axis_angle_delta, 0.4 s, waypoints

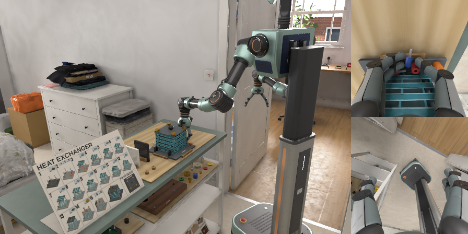R 385 -209 127, -1 0 -100, -64 -77 0, 126, tips 0 -80 143, 12 78 144, -12 79 144. L 351 473 41, -4 9 -99, -95 -31 1, 21, tips 0 20 145, 12 -18 147, -12 -18 147. Base. Camera -981 1359 759, 80 -50 -33, -54 -84 -3

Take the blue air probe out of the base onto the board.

right thumb: 0.0 0.1 0.0; index: 0.0 0.0 0.0; middle: 0.0 0.0 0.0
left position: 0.0 0.0 0.0; gripper: 1.0; thumb: 0.0 -0.6 0.0; index: 0.0 0.7 0.0; middle: 0.0 0.7 0.0
base: 0.0 0.0 0.0
